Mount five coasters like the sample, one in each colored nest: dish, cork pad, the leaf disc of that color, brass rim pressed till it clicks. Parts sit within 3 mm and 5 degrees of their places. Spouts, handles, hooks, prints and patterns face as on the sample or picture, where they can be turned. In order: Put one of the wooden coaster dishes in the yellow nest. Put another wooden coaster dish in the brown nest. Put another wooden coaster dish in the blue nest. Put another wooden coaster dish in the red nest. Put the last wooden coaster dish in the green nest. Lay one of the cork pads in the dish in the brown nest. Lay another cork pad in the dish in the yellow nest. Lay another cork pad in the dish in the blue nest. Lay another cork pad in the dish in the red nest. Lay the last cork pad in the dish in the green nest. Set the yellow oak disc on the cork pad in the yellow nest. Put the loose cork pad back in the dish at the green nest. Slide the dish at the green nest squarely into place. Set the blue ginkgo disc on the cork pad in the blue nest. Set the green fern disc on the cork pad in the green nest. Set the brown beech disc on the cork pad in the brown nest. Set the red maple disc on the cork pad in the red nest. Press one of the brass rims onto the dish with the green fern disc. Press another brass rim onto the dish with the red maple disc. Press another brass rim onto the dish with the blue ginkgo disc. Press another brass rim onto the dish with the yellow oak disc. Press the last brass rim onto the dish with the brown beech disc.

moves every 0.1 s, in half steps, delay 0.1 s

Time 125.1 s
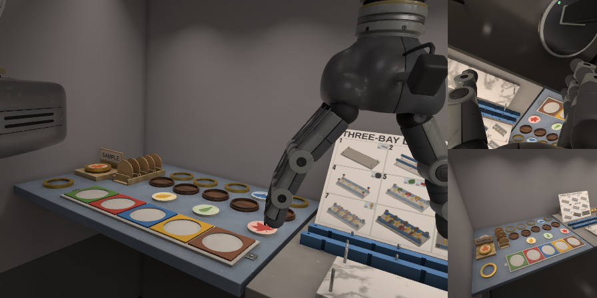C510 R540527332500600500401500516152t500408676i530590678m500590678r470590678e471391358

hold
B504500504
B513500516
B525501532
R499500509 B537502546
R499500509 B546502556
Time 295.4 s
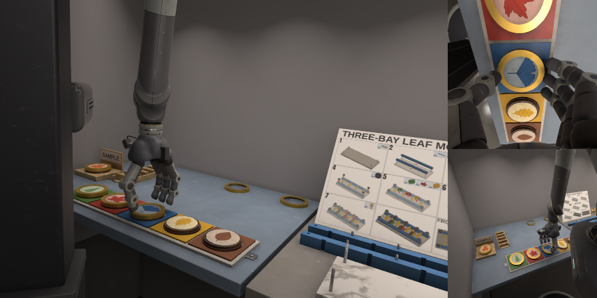C510 R457572454500600500559500581076t500449675i530549678m500549678r470549678e455404447

R547490556500470500500
R564498577500458500500
R572500590500448500500e477524542
R577500593498446499500e487530542
R578500596498446499500e506532531
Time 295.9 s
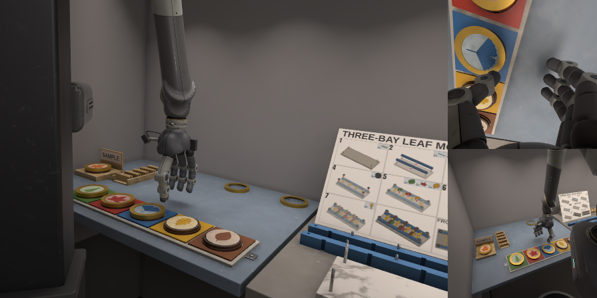C510 R474571475500600500521500598077t500449675i530549678m500549678r470549678e448408455

R580500592501448498500e520536523
R578500591503448499500
R577500593503448499500
R577500593501448498500
R576500595501446498500
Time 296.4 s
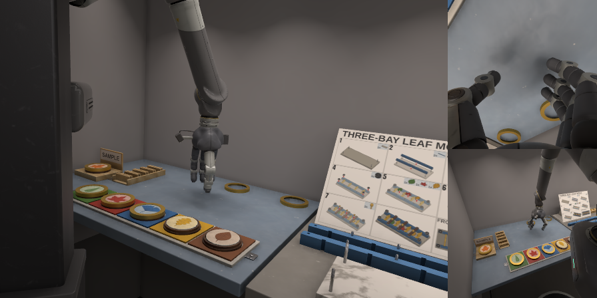C510 R496571500500600499470500595077t500449675i530549678m500549678r470549678e456420461

R578500596501446498500
R579500594503448499500
R577502590503450499500
R564510577503458499500
R546520560503468499500
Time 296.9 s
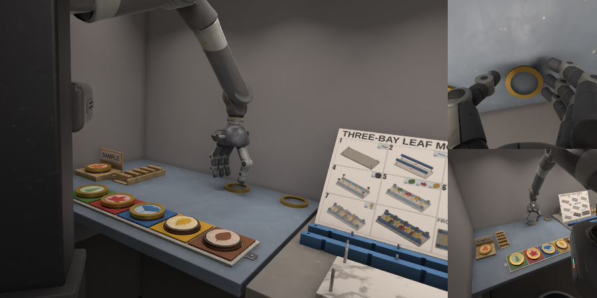C510 R516572525499600499429500570077t500449675i530549678m500549678r470549678e468440466

R528528533501480498500
R510530514
R501518506
R499504502
R500498500503500499500
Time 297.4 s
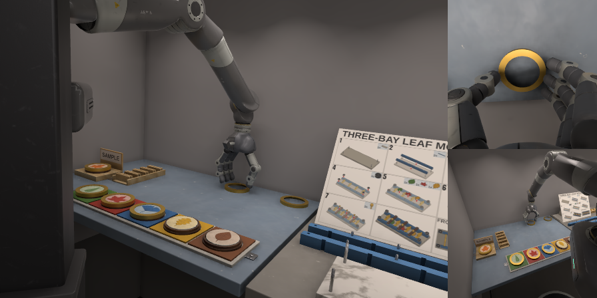C510 R520577529500600499423500564077t500449675i530549678m500549678r470549678e470450467

hold
hold
R500506500
R499512502t500504500i500496500m500496500r500496500
R497514501t500505500i500497500m500498500r500498500
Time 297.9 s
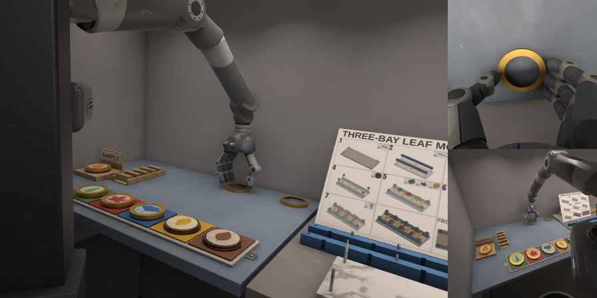C510 R520578529500600500423500563076t500449675i530548678m500548678r470549678e471451467

R498512499t500503500i500497500m500497500r500497500
Rt500510500i500490500m500490500r500490500
Rt500504500i500498500m500498500r500498500
Rt500512499i500495500m500493500r500495500
Rt500519497i500491499m500488499r500491499
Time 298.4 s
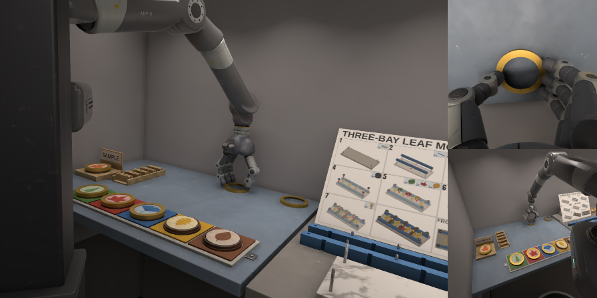C510 R520579530500600501423499563066t500456676i530542678m500545678r470542678e471451467

Rt500521496m500486499
R498502499
R499490497498500499500i500492498m500486498
R497472493
R491452474500500500500
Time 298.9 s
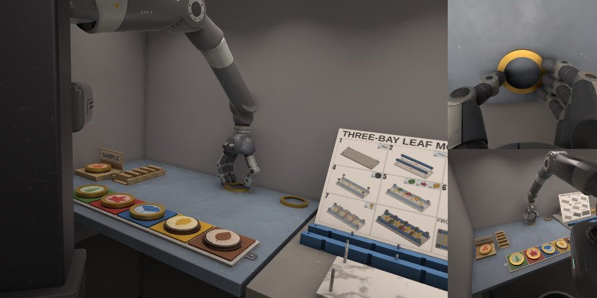C510 R520577529500600500423500563065t500458676i530540678m500546679r470538678e470448467

R482446452
R471464421501500503500
R460486398502500504500
R455496388504500505500e500424450
R454498385e503436449
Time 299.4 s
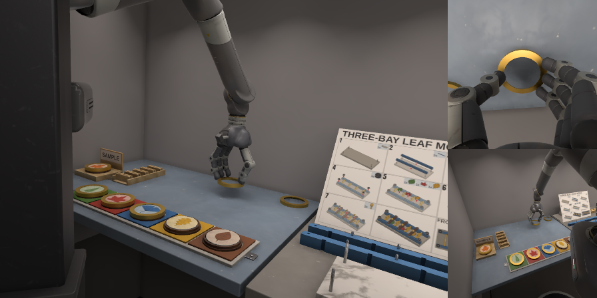C510 R511569506498600503423497563065t500458676i530540678m500546679r470538678e469425455

R456500383501500506500e509446443
R456500386501500506500
R456500386501500506500
R456500386501500506500
R456500386501500506500
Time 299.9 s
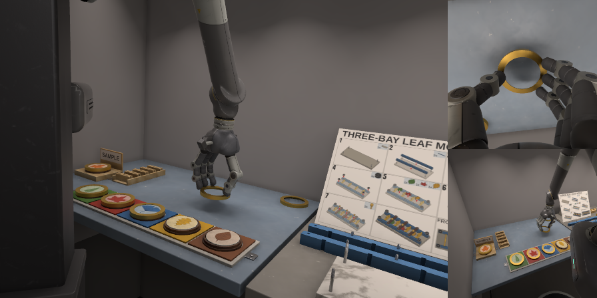C510 R499569475495600505423492563064t500458676i530540678m500546679r470538678e472412439

R454500385503500507500
R456500386
R458500387502500504500
R459500396502500504500
R465500409501500506500
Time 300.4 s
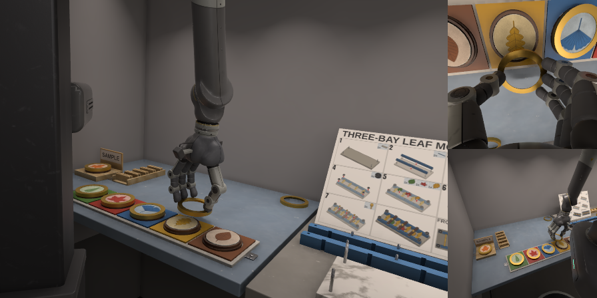C510 R486569444491599508423488563064t500458676i530540678m500546679r470538678e477405418

R477508441
R489516473
R496512492
hold
hold
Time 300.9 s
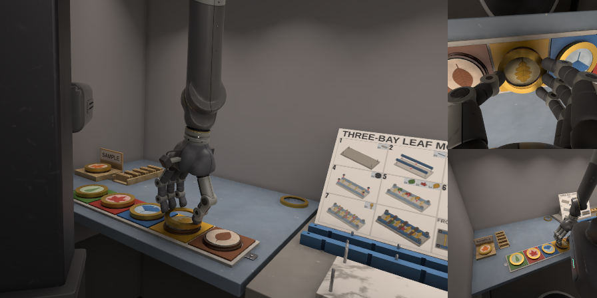C510 R483571435489599508423486563064t500458676i530540678m500546679r470538678e480406412

hold
R503502499503500499500
R503504499506500499500
R501506498
R497508501
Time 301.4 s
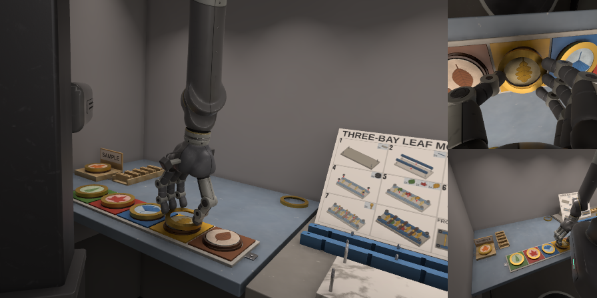C510 R483572435490599511423485562064t500458676i530540678m500546679r470538678e481407410

R494506506499502497500
R491504506496502495500
R491506506491500492500
R493508507486498488500
R494506508485500487500
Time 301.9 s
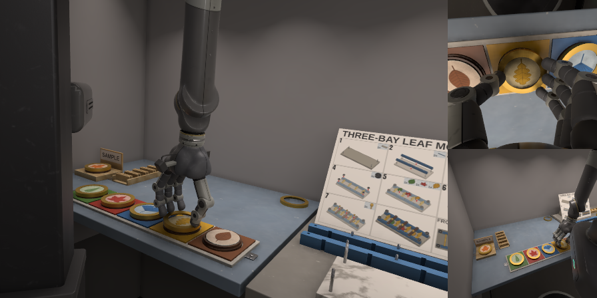C510 R481574436496600505423494563064t500458676i530540678m500546678r470538678e477407422

R497504505490500491500
R499504502
hold
hold
R500512500
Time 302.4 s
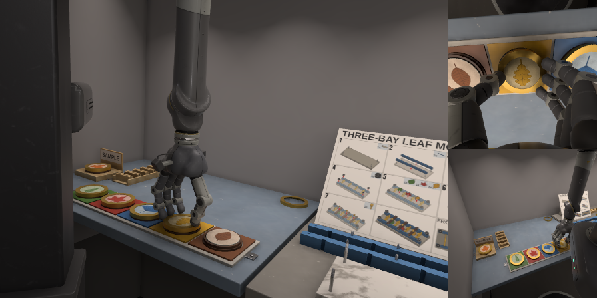C510 R481575437500600501423500563065t500458676i530540678m500546678r470538678e473407431

R500518500
R500524500
R499528502
R499530502
hold
R500530500
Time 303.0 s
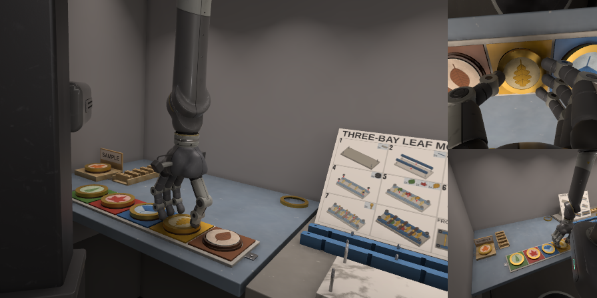C510 R481576437500600501423499563065t500457675i530540677m500545677r470538677e474408430

hold
R499522502
R499514502
R499506502
R500498500
R500494500
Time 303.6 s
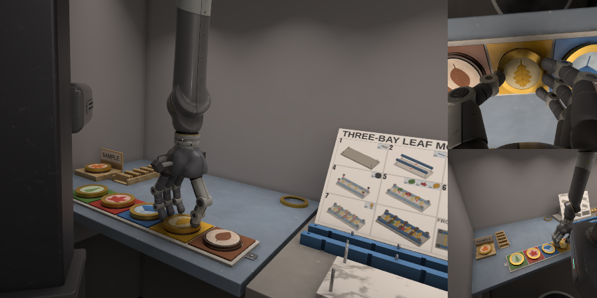C510 R481575437500600501423499563065t500458675i530540677m500546678r470538678e473408430

R501490498
R501492498498500499500
R501496498
hold
hold
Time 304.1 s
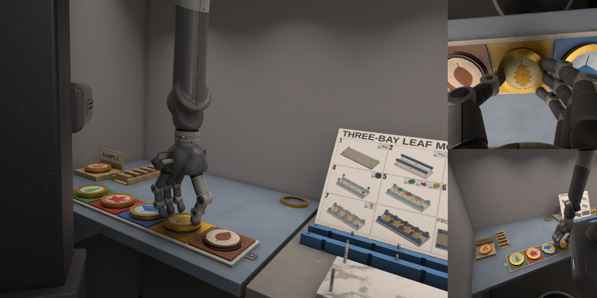C510 R482574437500600500423500563065t500458675i530541678m500546678r470538678e472406431

R500506500
R500510500t500518496m500486498
Rt500512498i500495500m500490499r500498499
Rt500500499i500503500m500497500r500505500
R500498500t500492500i500508500m500502500r500510500
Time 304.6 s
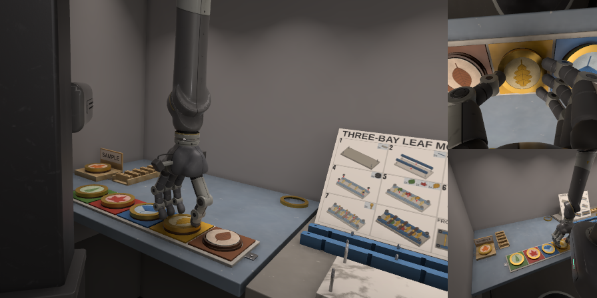C510 R482575436500600500423500563065t500458675i530541678m500546678r470539678e473408431

R500494500t500490500i500509500m500503500r500511500
R503484502t500490501r500507500
R510478507t500495500i500503500
R530482523t500498500
R553490543
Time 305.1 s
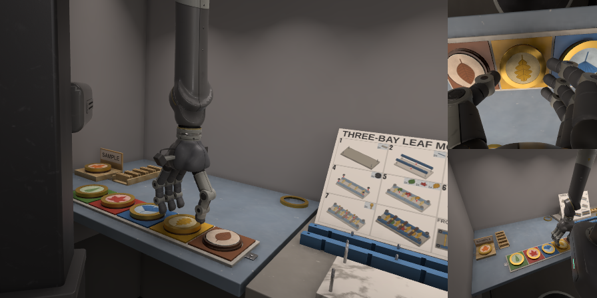C510 R485571439500600500423500563077t500448676i530549678m500549678r470549678e470405430

R574496559
R588498566e512522522
R591500569e515530527
R590500570e519534525
R590500570e522538525
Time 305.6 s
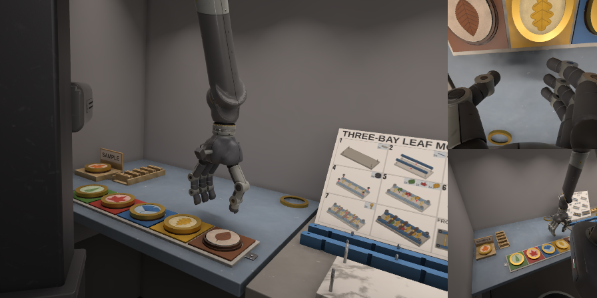C510 R508570457500600500423500563077t500448676i530549678m500549678r470549678e474411436

R592500571e522542525
R592502571e524548526
R591500569e525552524
R591500569e525556524
R590500570
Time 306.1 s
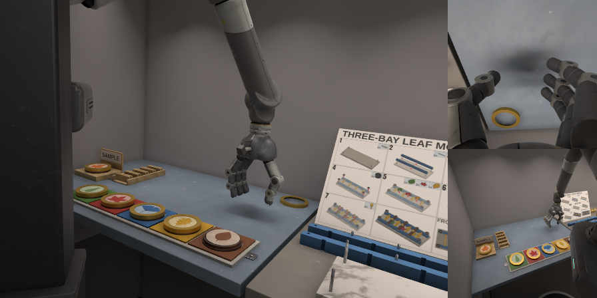C510 R534570476499600499423500563077t500448676i530549678m500549678r470549678e481425443

R592500571
R590500570
R581500562
R571498555
R565502551
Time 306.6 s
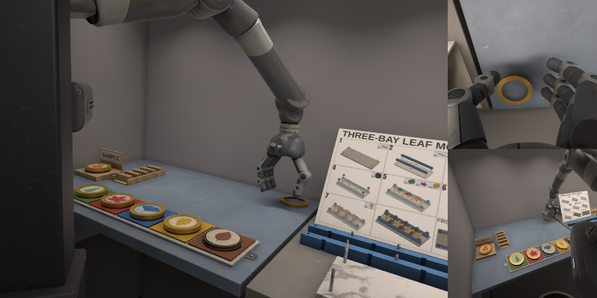C510 R557571494499600499423500563077t500448676i530549678m500549678r470549678e488448449

R554512541
R545520533
R530524523
R515528510
R505518503
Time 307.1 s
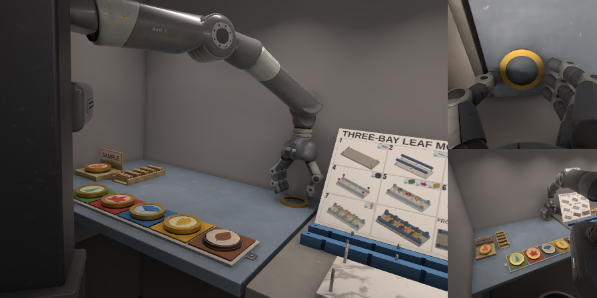C510 R567576501500600499423500563077t500448676i530549678m500549678r470549678e491471450

R502506501
hold
hold
R499506502
R499512502t500504500i500496500m500496500r500496500
R497514501t500505500i500498500m500498500r500497500
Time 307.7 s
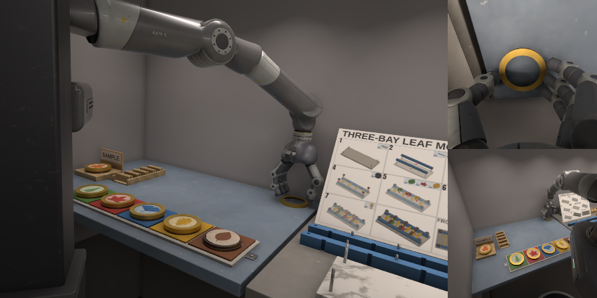C510 R567578502500600500423500563077t500448676i530549678m500549678r470549678e491473450

R500510500t500503500i500497500m500497500r500497500
Rt500510500i500490500m500490500r500490500
R500504500t500504500i500498500m500497500r500498500
Rt500512498i500494499m500493499r500494499
Rt500519496i500491498m500487498r500491498
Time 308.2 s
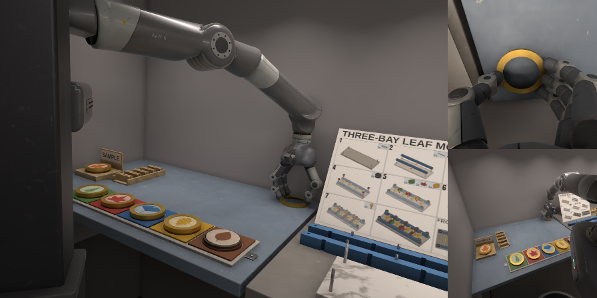C510 R567579502500600500423500563066t500456676i530542678m500545678r470542678e491474450

Rt500520496i500490499r500490499
R498502499
R499488497
R496472495m500486498
R487456484m500486498
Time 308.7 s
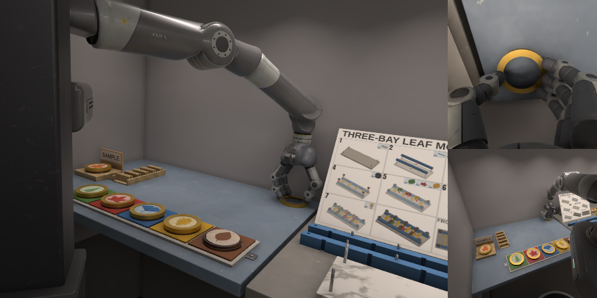C510 R567578501500600500423500563064t500458675i530541678m500545678r470538678e491470450

R477452470498500499500
R469462457
R458480445498500499500
R450494438497500498500
R444498429497500498500
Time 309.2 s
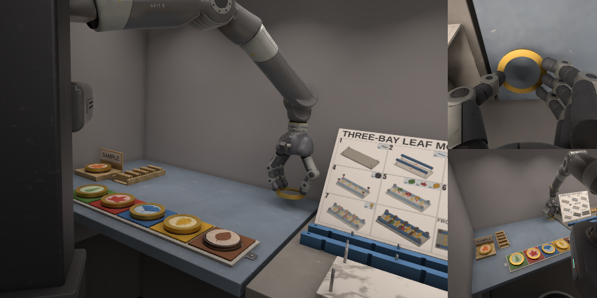C510 R559569491502600499423502563064t500458675i530541678m500545678r470538678e487442447

R435498418497500498500
R430498407497500498500
R426500402497500498500
R424500401494500498500
R422500401494500498500e469444482
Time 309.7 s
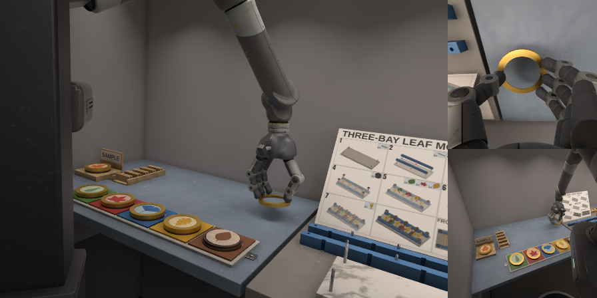C510 R540569466506600497423506563064t500458675i530541678m500545678r470538678e481421439

R423500403497502498500e472450481
R425500404497500498500e477456477
R426500402494500498500e480462477
R423500403494500498500e480466477
R427500408497500498500e483472479
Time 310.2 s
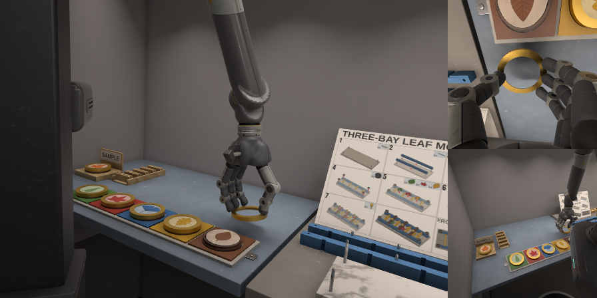C510 R519569439509599494423511563064t500458675i530541678m500545678r470538678e474409432

R434500415497500498500e488478482
R449504432
R471512461
R487516484497500501500
hold
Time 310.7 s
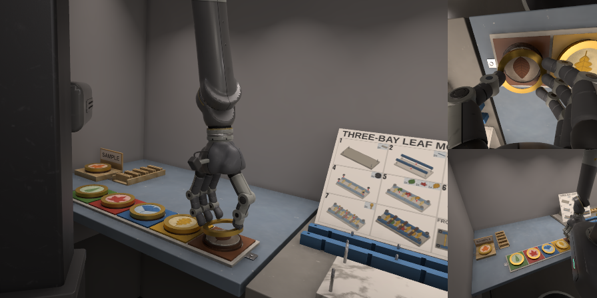C510 R505571422511599492423513563064t500458675i530541678m500545678r470538678e474407429

hold
hold
hold
R502502501
R503504502502500501500
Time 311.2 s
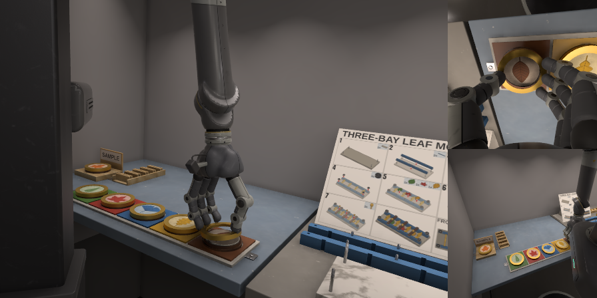C510 R505571422511599491423514563064t500458675i530541678m500545678r470538678e474407430

R503506499
R502508497
R505506496502500501500
R509504494504500505500
R509508490509500511500
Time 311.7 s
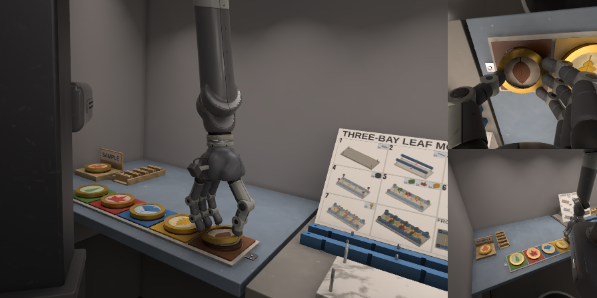C510 R506573421509599493423512563064t500458675i530541678m500545678r470538678e477408426

R508510491513500516500
R505508496511500512500
R504506498
R502504501502500501500
hold
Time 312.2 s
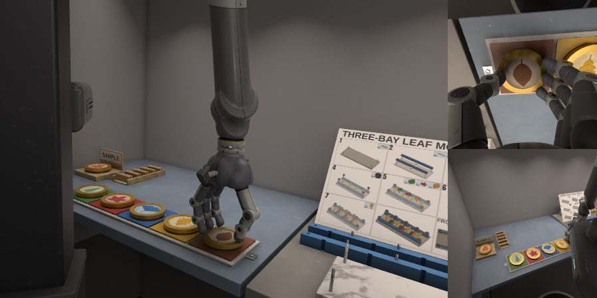C510 R507575420500600500422500563064t500459675i530541678m500546678r470539678e484410412

hold
R500510500
R500518500
R500524500
R500530500
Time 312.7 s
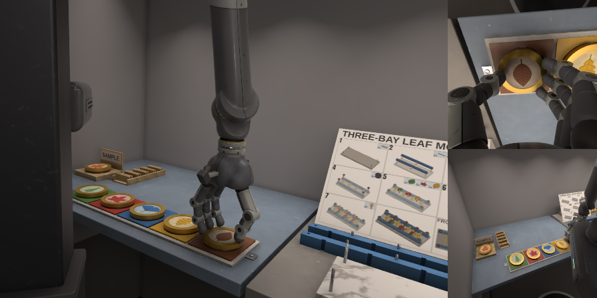C510 R507575420500600501423500563064t500459675i530541678m500546678r470538678e485411411

R500530500
R500530500
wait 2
R500522500
R500514500
R500506500e498504518
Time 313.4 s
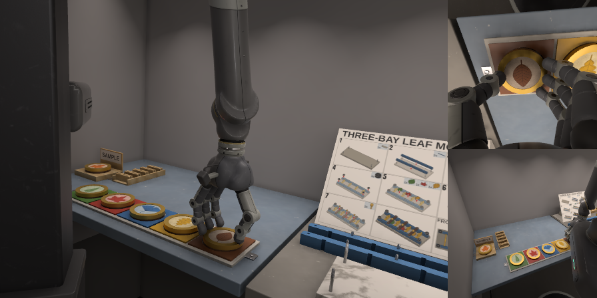C510 R507576420500600501423499563064t500459675i530541678m500546677r470539678e485411411

R500498500e494498516
R499492502
R498490503
R497492501
hold
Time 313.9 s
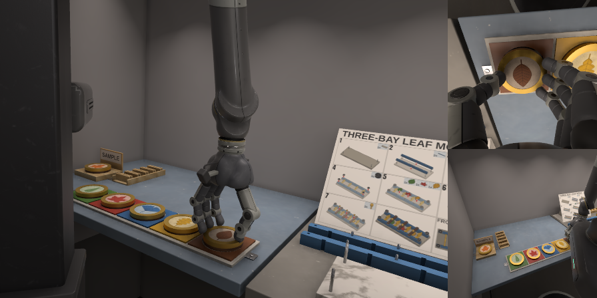C510 R507574421500600500423500563064t500459675i530541678m500546678r470538678e483409413

hold
hold
R500504500
R500510500
Rt500511498i500495499m500490499r500497499
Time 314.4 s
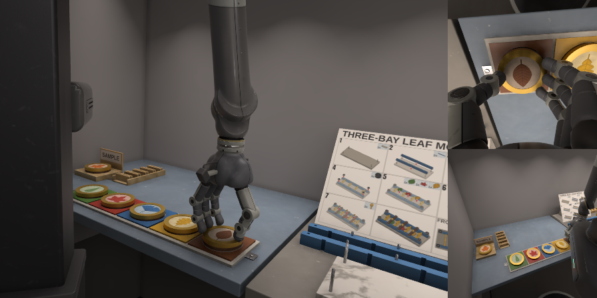C510 R507575420500600500423500563064t500459675i530541678m500546678r470538678e484410413

R500500500t500499500i500502500m500497500r500505500
R500496500t500491500i500507500m500503500r500510500
R500492500t500494501i500504500m500499500r500507500
R500482500t500487500i500510500m500508500r500511500
R498468499t500491500m500507500
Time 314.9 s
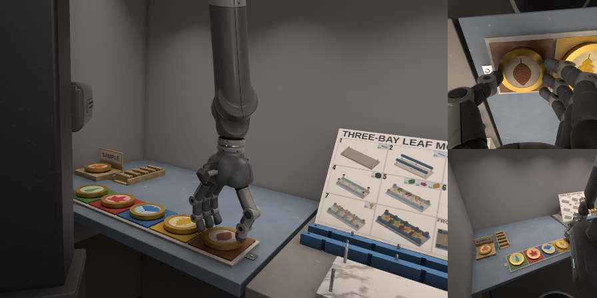C510 R507573421500600500423500563072t500452676i530547678m500547678r470547678e482409413

R497446501t500493500m500506500
R497426501
R500418500
R500422500
R500440500
